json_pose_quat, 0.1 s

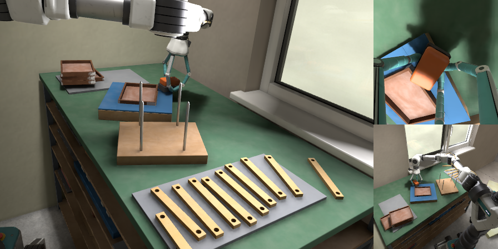R 380 -667 858, 5 10 -99, -91 -41 -9, 38, tips 0 -40 198, 7 17 194, -6 17 194. Base. Camera -809 -497 1290, 88 -18 -44, -16 -98 8
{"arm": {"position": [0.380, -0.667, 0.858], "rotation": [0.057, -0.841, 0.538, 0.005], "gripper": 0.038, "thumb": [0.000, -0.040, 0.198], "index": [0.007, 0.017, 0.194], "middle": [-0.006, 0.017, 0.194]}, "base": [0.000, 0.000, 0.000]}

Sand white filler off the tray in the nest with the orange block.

{"arm": {"position": [0.360, -0.697, 0.861], "rotation": [0.056, -0.811, 0.583, 0.007], "gripper": 0.023, "thumb": [0.000, -0.005, 0.190], "index": [-0.005, -0.004, 0.187], "middle": [0.004, -0.003, 0.187]}}
